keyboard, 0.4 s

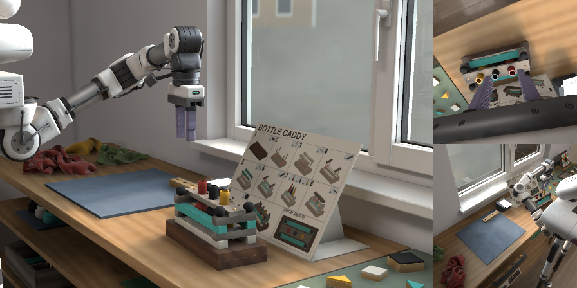R -74 257 1529, -1 100 1, -46 -1 89, 45. Base. Camera 538, 0 18 98, 100 0 0

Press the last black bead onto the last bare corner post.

> d5 r18 s18
